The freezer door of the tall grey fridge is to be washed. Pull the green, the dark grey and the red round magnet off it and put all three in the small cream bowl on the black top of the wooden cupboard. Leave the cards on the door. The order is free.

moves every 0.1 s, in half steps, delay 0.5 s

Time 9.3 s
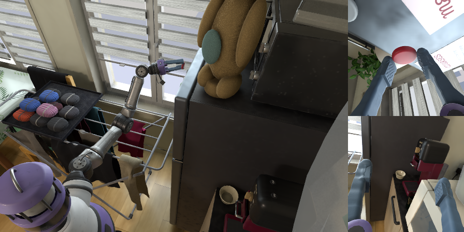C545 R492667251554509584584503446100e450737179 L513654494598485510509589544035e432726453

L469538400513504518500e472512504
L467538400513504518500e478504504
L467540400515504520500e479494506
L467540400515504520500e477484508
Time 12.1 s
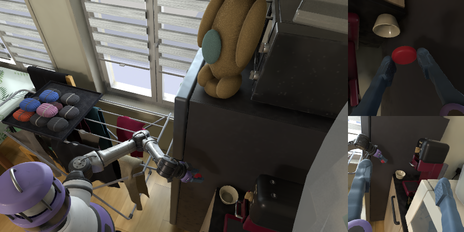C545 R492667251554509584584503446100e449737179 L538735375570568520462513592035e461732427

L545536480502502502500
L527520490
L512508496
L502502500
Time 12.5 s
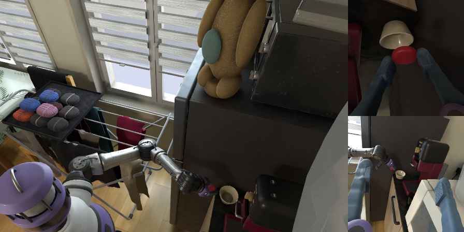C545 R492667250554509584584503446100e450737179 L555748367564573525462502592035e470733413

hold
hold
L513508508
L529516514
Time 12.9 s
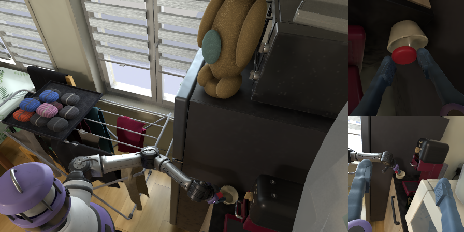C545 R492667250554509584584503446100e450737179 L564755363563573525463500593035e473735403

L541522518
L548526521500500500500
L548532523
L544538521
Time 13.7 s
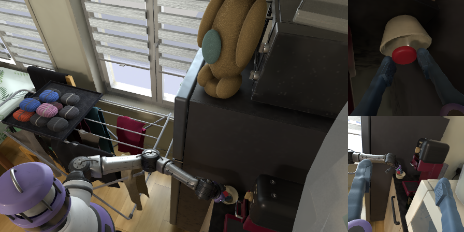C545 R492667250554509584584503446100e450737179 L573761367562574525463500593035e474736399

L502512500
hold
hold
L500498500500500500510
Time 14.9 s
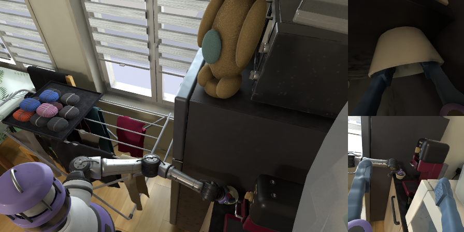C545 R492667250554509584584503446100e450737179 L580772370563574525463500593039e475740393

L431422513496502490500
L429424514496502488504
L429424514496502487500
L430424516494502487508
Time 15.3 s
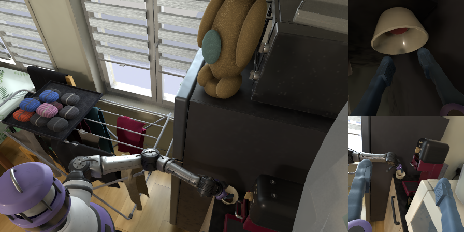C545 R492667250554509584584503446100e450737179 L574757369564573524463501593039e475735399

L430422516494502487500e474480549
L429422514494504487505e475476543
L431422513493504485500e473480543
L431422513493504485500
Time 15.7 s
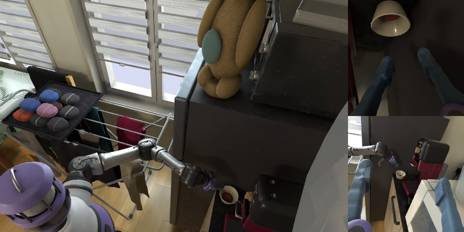C545 R492667250554509584584503446100e450737179 L558739372571567521465507593040e470733413

L431422513493502483500
L429420514493502483500
L429422514493504483500
L429420514493504481500
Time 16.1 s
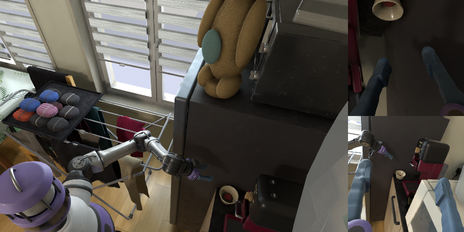C545 R492667251554509584584503446100e450737179 L543722375578560516469515594052e464729424

L431422513493504481500
L431422513493504481500e475472522
L431420513493504481500e474470525
L429420514493504481500e468462526
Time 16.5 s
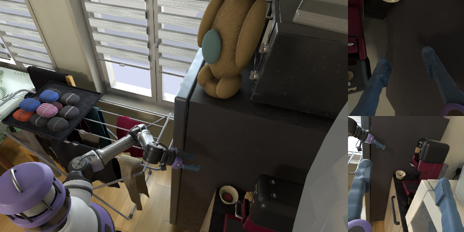C545 R492667250554509584584503446100e450737179 L529707378585551512473523594052e458725432

L429420512493504481500e460458531
L429422514493504481500e465462522
L433422521493504479500e469476519
L438422532493504479500e469484519
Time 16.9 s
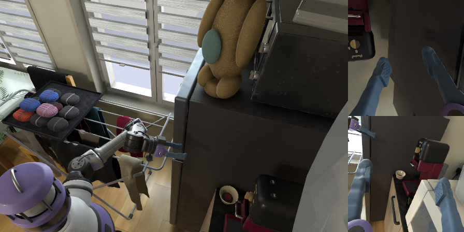C545 R492667251554509584584503446100e450737179 L511687381593536506481532593052e453720438

L449428549493506481500e458496527
L462436567493506481500
L482452586493504481500
L500468597493504481500e443554536
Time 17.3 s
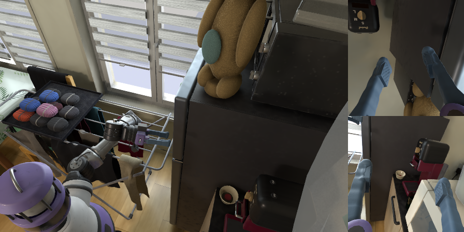C545 R492667250554509584584503446100e450737179 L496670384598522501490540591052e445711443

L516482601493504481500e443568534
L527492601493502483500e436562531
Re500502500 L531496600493502483500e431554525
L533498600493504483500e442548516
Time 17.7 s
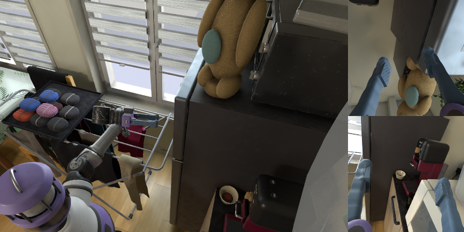C545 R492667250554509584584503446100e450737179 L486656394600509497499545589052e436711449

L533500600493502483500e457546509
L533500600493502483500e480544501
L533500600493502485500e501536496
L534500600496502487500e519532491
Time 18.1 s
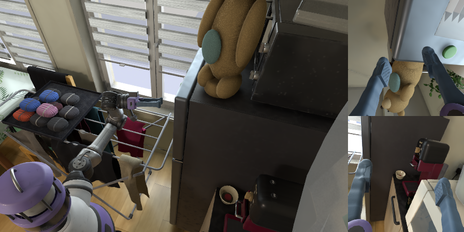C545 R492667251554509584584503446100e450737179 L489651419600493494509550586052e422724456

L534502598496502488500
L534500598494502489500
L539498589496500490500
L544496574497500492500
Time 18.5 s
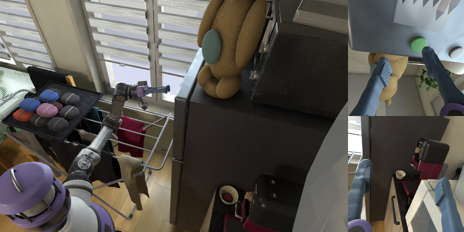C545 R492667250554509584584503446100e450737179 L496650441598480491518552583052e413734459

L544496544
L537494514500500498500
L520494501
hold
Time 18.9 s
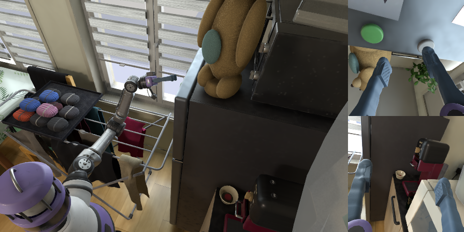C545 R492667251554509584584503446100e450737179 L504650463595471490524553581052e418739457

L500500500500498500500
hold
hold
L514498498
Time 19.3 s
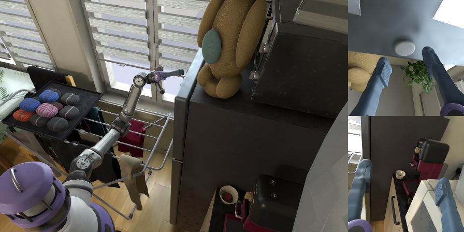C545 R492667251554509584584503446100e450737179 L512649472594468490527553580052e427736454

L526494496
L528492497
L526492496
L518494497
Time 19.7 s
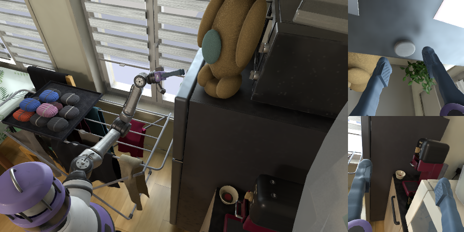C545 R492667250554509584584503446100e450737179 L513649472594468491526553581052e427736454

L510496498
hold
hold
hold
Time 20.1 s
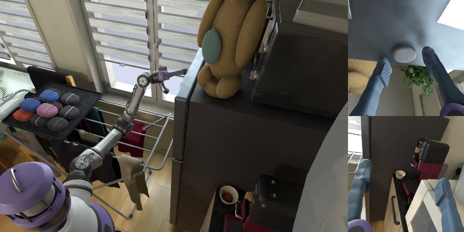C545 R492667250554509584584503446100e450737179 L518648471594468491526553581052e431734452

L506500499500500500490
L506500499500500500490
L506502499500500500480
L504502497
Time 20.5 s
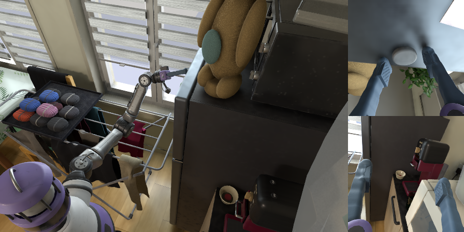C545 R492667251554509584584503446100e450737179 L519647471594468491526553581052e433733452

hold
hold
hold
hold
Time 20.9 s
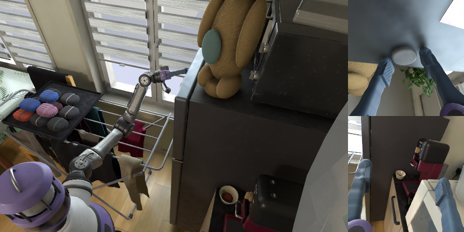C545 R492667251554509584584503446100e450737179 L519647471594468491526553581043e433733452

hold
L500500500
L488500502
L473500506
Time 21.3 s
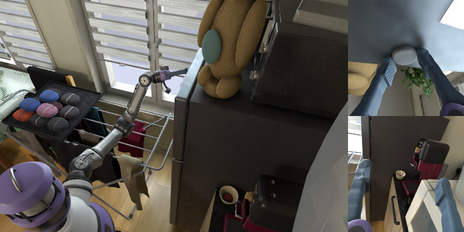C545 R492667251554509584584503446100e450737179 L519647471594468491526553581036e433733452

L449502500
L430506483
L431510452
L448514419
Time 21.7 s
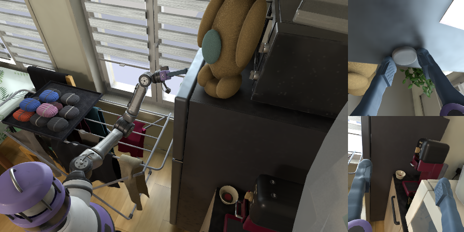C545 R492667250554509584584503446100e450737179 L519647471594468491526553581036e433733452

L464516401
L469518398
L467518398
L467516398
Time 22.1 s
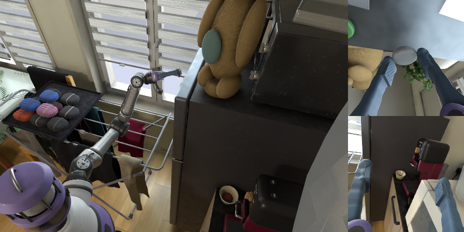C545 R492667251554509584584503446100e450737179 L507648469594468491525553581036e425736455

L469516398
L469518398501502504500
L473522399504500510500
L480526400506498513500
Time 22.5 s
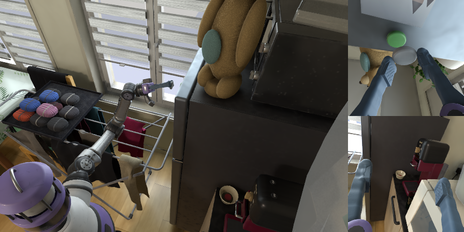C545 R492667250554509584584503446100e450737179 L498652447594468491525553581036e416743456

L490538402507498517500
L505550406507496521500e528454499
L523562417508496525500
L541570428510496525500
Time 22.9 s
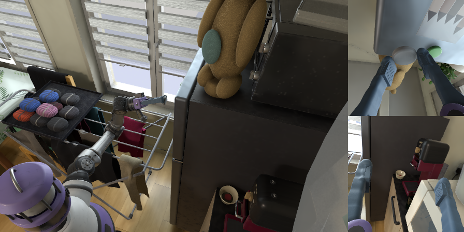C545 R492667250554509584584503446100e450737179 L491656425595470491524553581036e415745456

L553576441510496527500
L559580454511496529500
L565580465511494531500
L568580469511494531500
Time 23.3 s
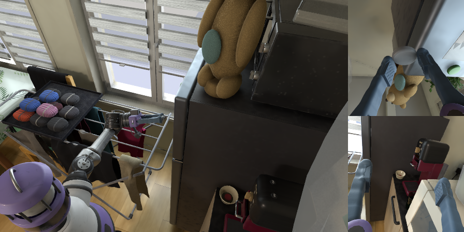C545 R492667250554509584584503446100e450737179 L490665404598484493514552584036e417736457

L568582469511494531500
L568582469511494531500
L566580471511494531500
L566580471511492531500
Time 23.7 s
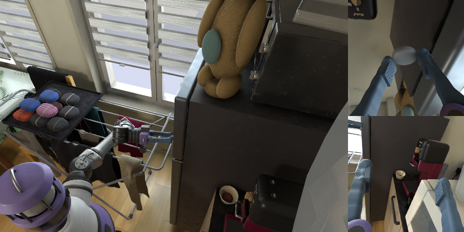C545 R492667250554509584584503446100e450737179 L502682392600505497501546589036e432734452

L566580469511494531500
L566578469511494531500e545500454
L566578471511494529500e541496455
L564578471510494527500e540504449
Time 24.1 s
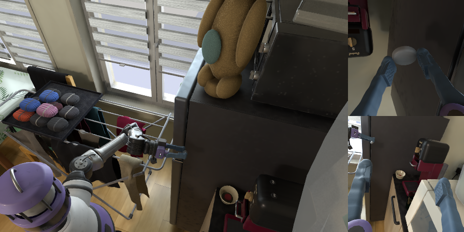C545 R492667250554509584584503446100e450737179 L518700385596528503486537592036e445735444

L564580471510494527500e540508445
L566580469508496525500e537506443
L566578469508496523500
L566576469507496521500
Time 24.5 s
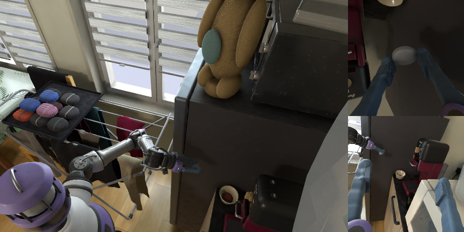C545 R492667251554509584584503446100e450737179 L533718378586549511474524594036e456736433

L564574471507496517500
L562570472504496513500
L551558478504498510500
L536542484501500506500
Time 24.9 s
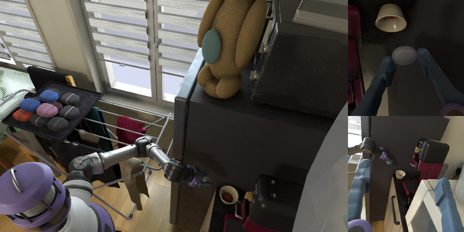C545 R492667250554509584584503446100e450737179 L547736372574565519467511594036e465737421

L523524490
hold
hold
hold
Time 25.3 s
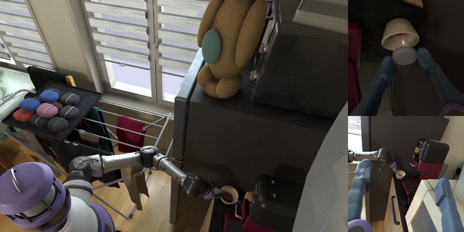C545 R492667250554509584584503446100e450737179 L561752365564573525462501593036e472739406

hold
L517508507
L535518515
L548526521
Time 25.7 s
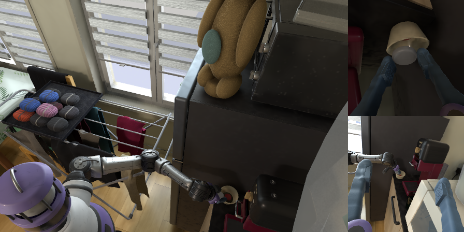C545 R492667250554509584584503446100e450737179 L565757363563574525463500593036e473739400

L552532522
L546542519
L533550513e503504483
L517544507e501508492
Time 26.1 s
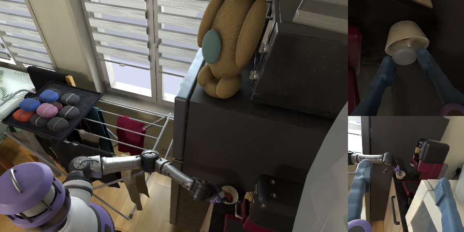C545 R492667250554509584584503446100e450737179 L568758365562574525462500593036e474739400

L509528505
L502514502
hold
hold
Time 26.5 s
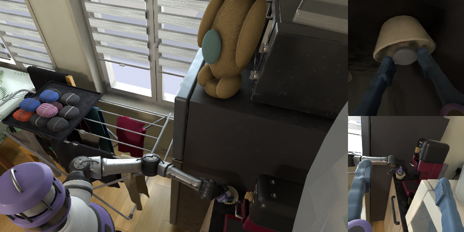C545 R492667250554509584584503446100e450737179 L578766369562574525462500593036e475740395

hold
L500500500500500500510
L500500500500500500503
L498490498
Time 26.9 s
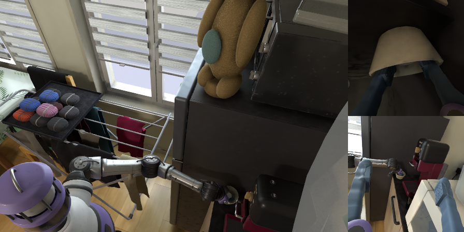C545 R492667250554509584584503446100e450737179 L580772370563574525463500593036e475741393

L493472497
L484448499
L468428501500500498500
L454418505499500494500
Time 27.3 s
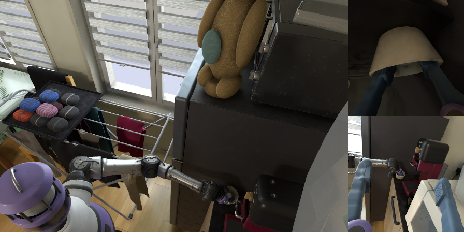C545 R492667250554509584584503446100e450737179 L580772370563574525463500593036e475741393

L441420514497502492500
L434422519496502488500e477488573
L432424519496504487500
L432424517495504485504
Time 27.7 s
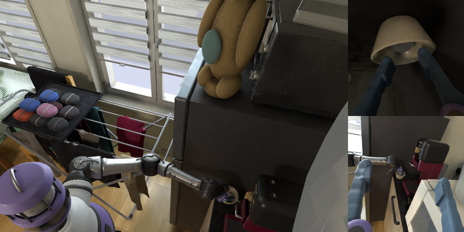C545 R492667250554509584584503446100e450737179 L577764369563574525463500593039e475739395

L432424519493504485500
L432424519493504483508
L432422519493504481500
L432422519495504481504
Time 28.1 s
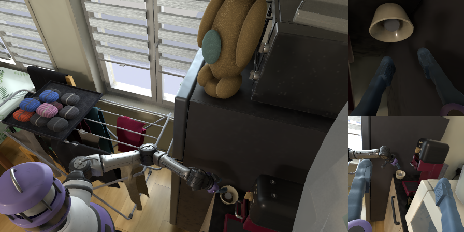C545 R492667250554509584584503446100e450737179 L566748372568570523464505593039e471737408

L432422517495504481500
L432422517493506479500e468480542
L434422519493506479500
L432420519492506477500
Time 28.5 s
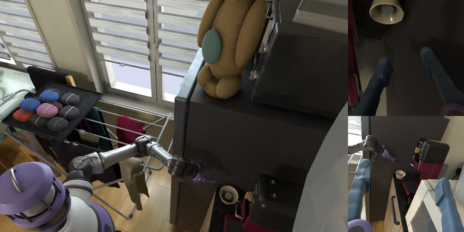C545 R492667251554509584584503446100e450737179 L548729376578560517469514594047e465736421

L432420517492506477500
L432420517492506477503
L432420519492506477500
L434422519492506477500
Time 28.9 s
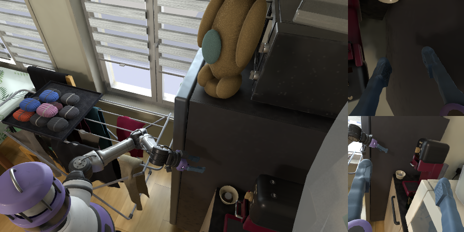C545 R492667250554509584584503446100e450737179 L533711380587547511476523594051e458733431

L434422517492506475500e468480527
L432420517492506475500
L430420519492506477500
L433422525492506477500
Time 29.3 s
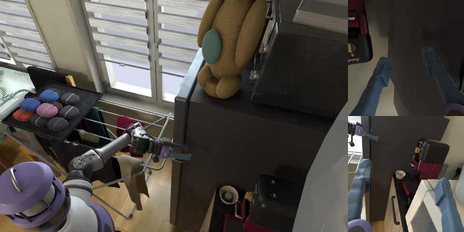C545 R492667250554509584584503446100e450737179 L518693384595531504485532593051e451730439

L438422532492504477500
L447428547493504479500
L460434565493506479500
L477448581493506479500
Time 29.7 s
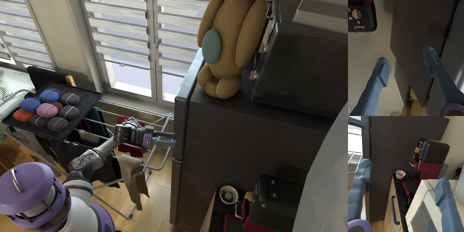C545 R492667250554509584584503446100e450737179 L503676388599513498496540592054e444726445

L493462594493504479500
L510478600495504481500
L522490600495504483500
L531496600493504483500
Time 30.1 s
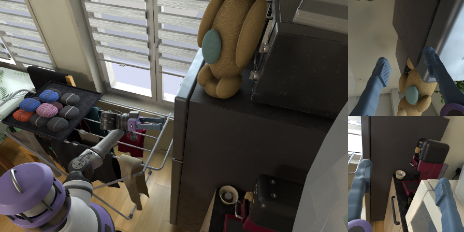C545 R492667250554509584584503446100e450737179 L490659397600496494507545589054e437723450

L533500600493502485500e504556487
L535502594496502487500e512544486
L544500584496502488500e516526487
L546496559497500492500e519510491
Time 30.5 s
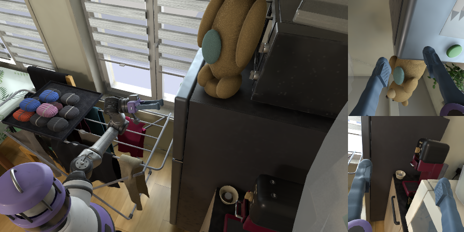C545 R492667250554509584584503446100e450737179 L489652418598481490518547586054e424733456

L541494528e521496493
L527496506
hold
L502500500
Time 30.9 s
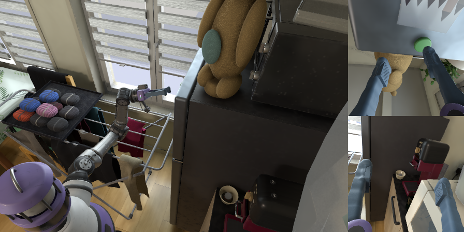C545 R492667251554509584584503446100e450737179 L497652439595470488526548584054e422744454

hold
hold
L514496498500500498496
L526492496
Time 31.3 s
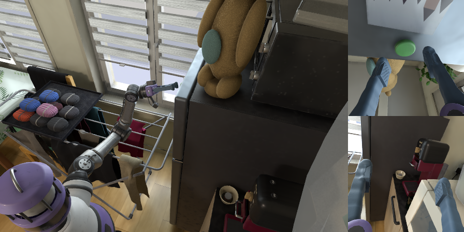C545 R492667250554509584584503446100e450737179 L504651445594468489527548583054e426745452

L530492495
L526492496
L516494497
L510496500
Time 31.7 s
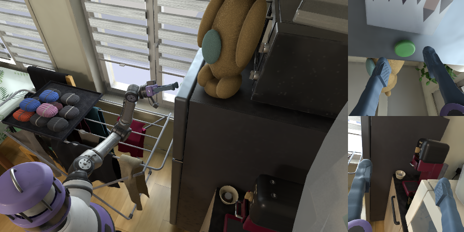C545 R492667250554509584584503446100e450737179 L505651445594467489526548583054e427745452

hold
L506500499
hold
hold
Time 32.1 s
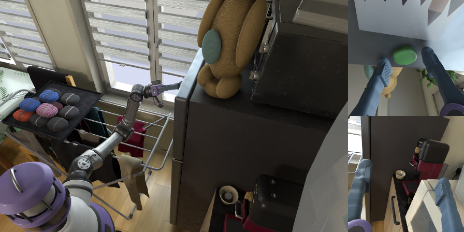C545 R492667251554509584584503446100e450737179 L510649444594467489527548583050e431743451

L506500497500500500490
L506500497500500500490
L506500497500500500490
L506502499500500500492
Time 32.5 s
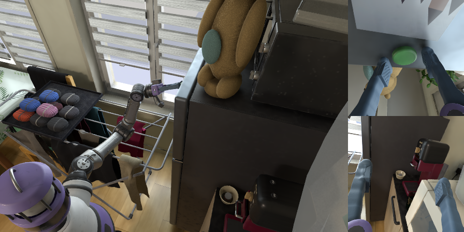C545 R492667251554509584584503446100e450737179 L511648444594467489527548583050e432742451

hold
hold
hold
hold
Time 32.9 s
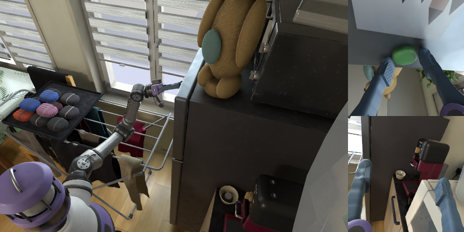C545 R492667251554509584584503446100e450737179 L511648444594467489527548583040e432742451

hold
L502500500
L496500501
L481502505
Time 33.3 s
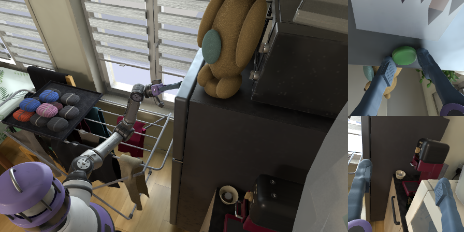C545 R492667251554509584584503446100e450737179 L511648444594467489527548583036e432742451

L462502506500500502500
L442506493501500506500
L430512471504498510500
L439520439506498513500
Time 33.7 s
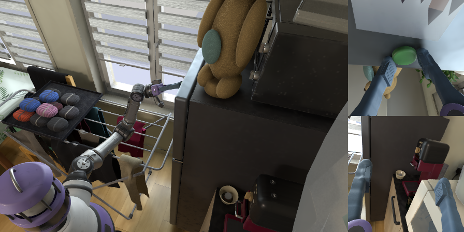C545 R492667251554509584584503446100e450737179 L511648444594467489527548583036e432742451

L458524414505498517500
L468526404505496517500
L472530401507496519500
L480536404507496521500
